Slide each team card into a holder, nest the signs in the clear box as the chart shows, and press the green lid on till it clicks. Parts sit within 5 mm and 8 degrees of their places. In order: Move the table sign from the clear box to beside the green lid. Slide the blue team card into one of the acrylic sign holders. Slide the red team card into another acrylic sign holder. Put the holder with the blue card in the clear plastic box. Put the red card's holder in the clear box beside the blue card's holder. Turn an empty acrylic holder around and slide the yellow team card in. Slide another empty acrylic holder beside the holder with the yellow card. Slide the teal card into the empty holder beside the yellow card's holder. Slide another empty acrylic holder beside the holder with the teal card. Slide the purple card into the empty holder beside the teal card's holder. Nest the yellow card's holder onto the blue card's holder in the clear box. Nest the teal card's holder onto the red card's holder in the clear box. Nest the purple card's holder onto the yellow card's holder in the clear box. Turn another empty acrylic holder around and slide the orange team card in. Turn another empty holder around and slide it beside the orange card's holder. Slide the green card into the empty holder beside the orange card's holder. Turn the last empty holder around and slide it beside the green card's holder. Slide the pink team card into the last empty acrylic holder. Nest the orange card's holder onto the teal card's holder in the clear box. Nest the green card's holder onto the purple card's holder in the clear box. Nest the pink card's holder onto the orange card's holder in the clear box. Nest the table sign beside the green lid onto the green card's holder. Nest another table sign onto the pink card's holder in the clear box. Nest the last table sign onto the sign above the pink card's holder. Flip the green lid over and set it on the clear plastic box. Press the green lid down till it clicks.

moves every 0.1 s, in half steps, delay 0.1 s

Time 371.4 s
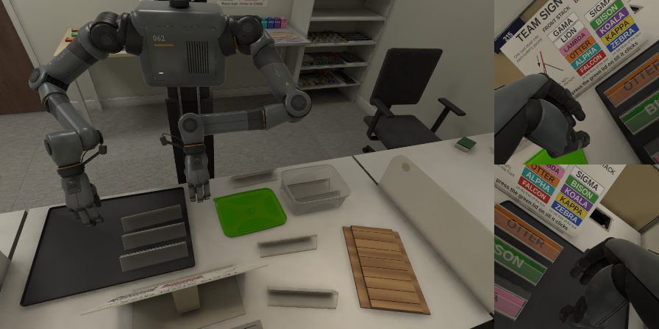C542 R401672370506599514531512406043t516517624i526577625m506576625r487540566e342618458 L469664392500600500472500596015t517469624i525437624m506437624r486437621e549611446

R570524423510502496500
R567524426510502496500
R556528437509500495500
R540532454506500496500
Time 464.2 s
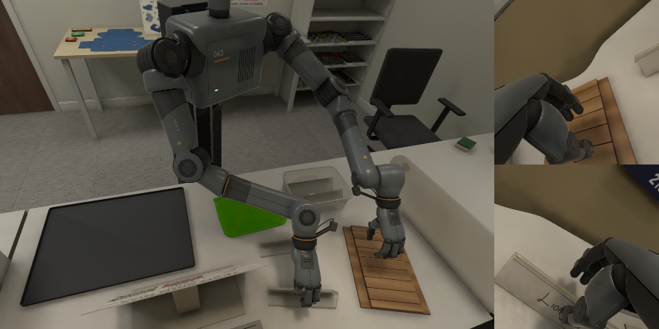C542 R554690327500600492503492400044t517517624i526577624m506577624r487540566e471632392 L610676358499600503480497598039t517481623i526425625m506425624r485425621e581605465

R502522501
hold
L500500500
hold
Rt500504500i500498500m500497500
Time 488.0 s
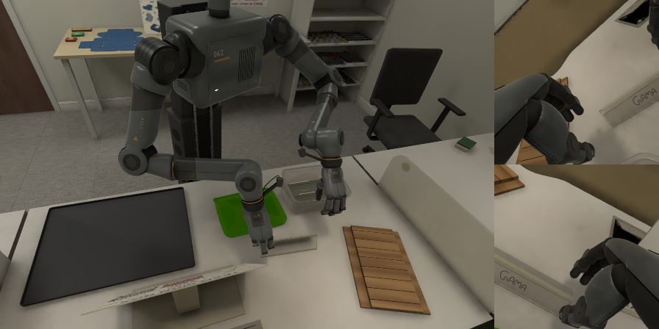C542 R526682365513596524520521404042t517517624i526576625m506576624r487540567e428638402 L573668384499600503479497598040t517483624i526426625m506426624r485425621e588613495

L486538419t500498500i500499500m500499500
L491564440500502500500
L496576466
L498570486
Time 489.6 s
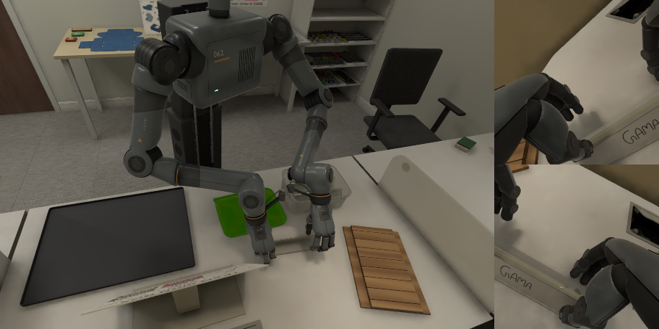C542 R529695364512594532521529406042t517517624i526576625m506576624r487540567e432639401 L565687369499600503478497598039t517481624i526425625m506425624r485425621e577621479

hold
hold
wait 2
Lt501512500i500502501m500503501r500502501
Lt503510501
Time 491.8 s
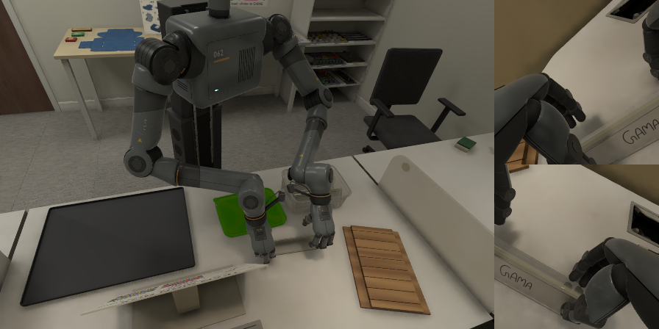C542 R529695364513594531521528406030t517523624i525567625m506571625r487540567e432639401 L565687368499600503478497598059t517515621i525439624m506438625r486438621e577621479

Rt500499500i499493500m500501500
Rt500504499i500497499m500498499
Rt500510498i500497498m500496498r500500499
Rm500496499r500500497
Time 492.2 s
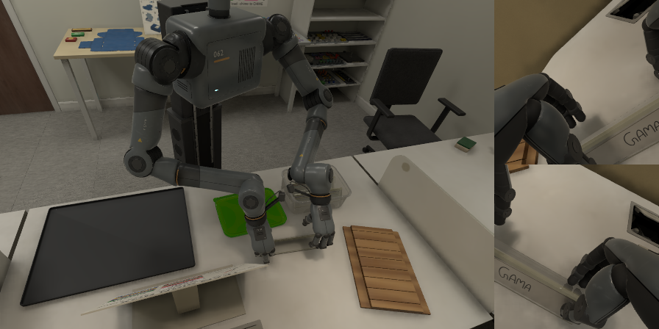C542 R529695364513594531521528406028t517522624i525563625m506569624r487540567e432639401 L565687368499600503479497598060t517515621i525439624m506438625r486438621e577621479

Ri500497499
R504500501506500502500t501508499r500500497
R507500500515500504500r500500497
R512500501519500505500m500496499r500501498
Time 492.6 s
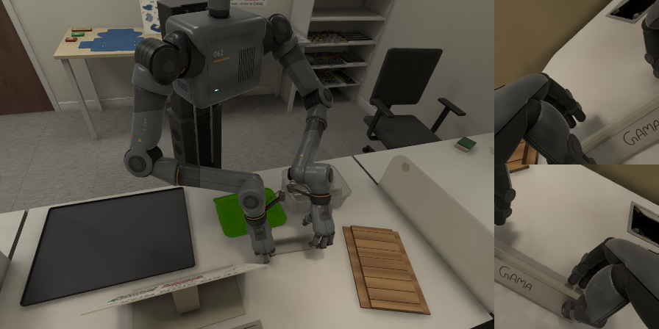C542 R529694364512593534520531407026t517524624i525563625m506569624r487540563e433638400 L565687368499600503479497598060t517515621i525439624m506438625r486438621e577621479

R512498501519500505500
R512498501520500503500
R508500499519498505500 L497502500
R507500498519498505500 L483508499e497502498
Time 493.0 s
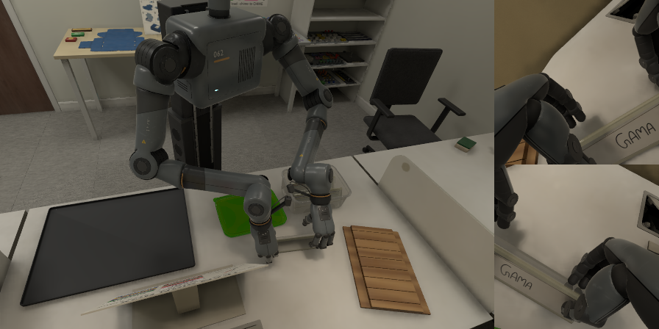C542 R531694365509588547519545413026t517524624i525563625m506568624r487541562e439638397 L565687368499600503478497598060t517515621i525439624m506438625r486438621e577621479

R505500496518500503500 L468516498e489506494
R505500496518500503500 L461518498
R505500496518500503500 L460522500
L461522498
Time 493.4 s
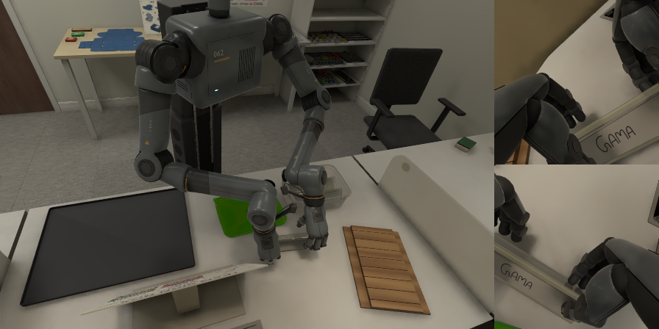C542 R533693365507581559518557420026t517524624i525563625m506568624r487541562e443637395 L558690368499600503479497598060t517515621i525439624m506438625r486438621e573624478

L464518498500502500500
L477510500
hold
hold
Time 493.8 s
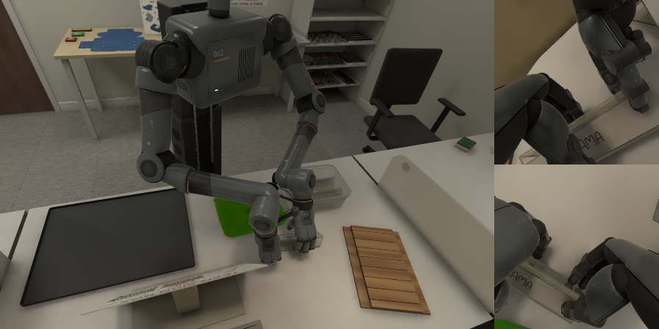C542 R533693364506579561518559421025t517524624i525563625m506568624r487541562e443637395 L553693368499600503479497598060t517515621i525439624m506438625r486438621e571625477

hold
R500502500502500501500 L501510498500504500500
L502518497500508500500
L501520498500508500500
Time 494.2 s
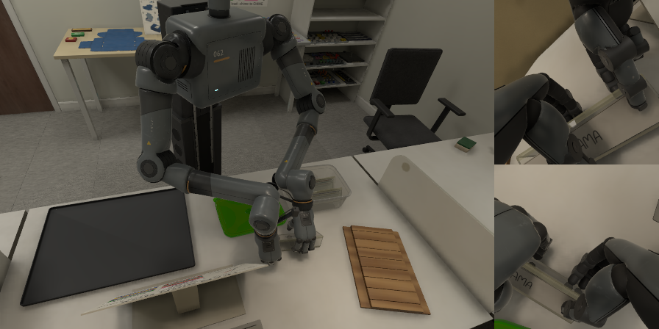C542 R533693364506579561517559421025t517524624i525563625m506568624r487541562e444637394 L553695368499600503482497598060t517515621i525439624m506438625r486438621e570625476

L501520498
L500512500
hold
hold
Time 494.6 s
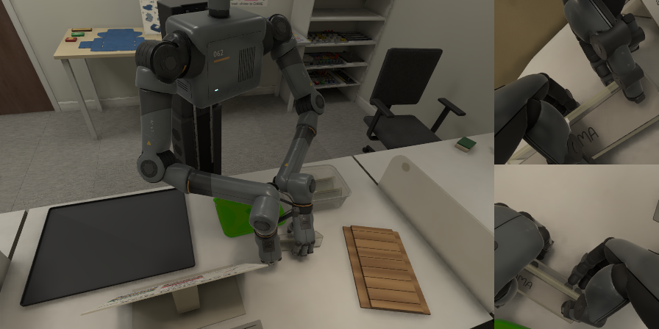C542 R533693364506579561517559421025t517524624i525563625m506568624r487541562e444637394 L553698368500600503484497599059t517515621i525439624m506438625r486438621e570626476

L500502500
Lt498493502m500503500r500503500
Li500505499m500505498r500505498
Lt499494501i500505498m500505497r500505498
Lt500496500m500504498r500505498
Lr500505498
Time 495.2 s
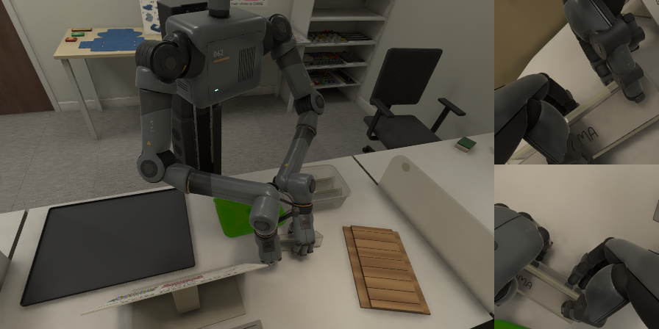C542 R533693364506579561517559421025t517524624i525563625m506568624r487541562e444637394 L553698368500600503484497599050t516509622i524442623m506442623r486443619e569626476

Lt500494501i500502500r500505498
Lt500490501i500503499r500505498
Lt501487502m500501500
Lt500486502r500505497
Lt500491501m500502499r500505498
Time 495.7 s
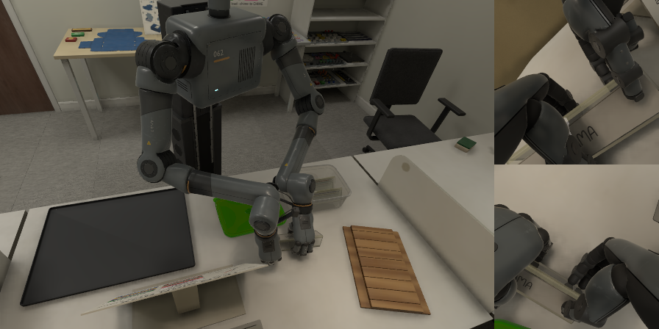C542 R533693364506579561517559421025t517524624i525563625m506568624r487541562e444637394 L553698368500600503484497599047t516506623i525442623m506442623r487444619e570626476

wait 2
R500500500t501506499i500498500m500499500r500500499
Rt500502500i500499500r500500499
R500498500t500499500i500500499m500501500r500500501
R499494502t500498500i500501500r500500501
R496474502496500499500t500497500i500502500m500502500
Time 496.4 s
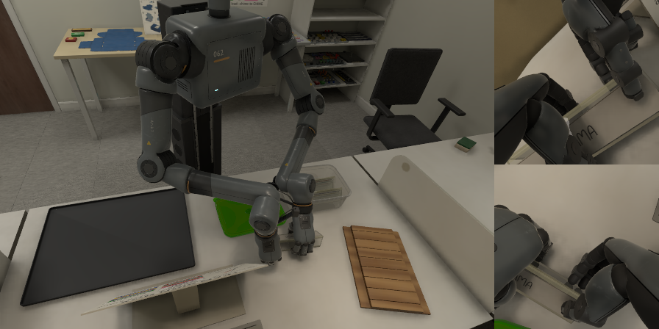C542 R533693364506579561517559421027t517523624i525564625m506569624r487541561e444637394 L553698368500600503484497599047t516505623i525442623m506442623r487443619e570626476

R493452502490498500500t500497500i500502500m500502500
R490450507479496501500t500495500i501506500m500506500
R489460514470496503500t500497500i501509500m500505500r500499503
R486466515469494501500m500503500r500499504
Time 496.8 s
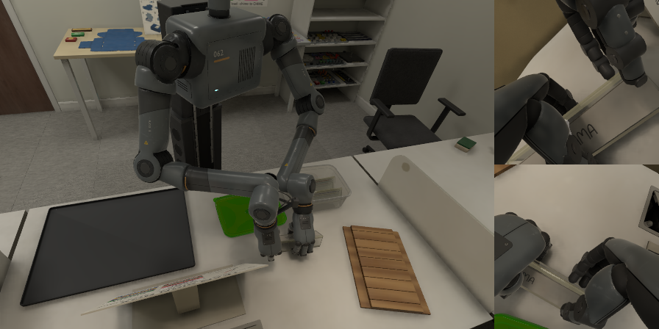C542 R531684365505585552519550415036t517519624i526570625m506573624r487541562e439637395 L553698367500600503484497599047t517505623i525441623m506442623r487443619e570626476

R482464514467492500500i500503500
R464464510470486500500r500500502
R447462507471480498500e427480497 L500496500
R435462506474474498500 L500474500
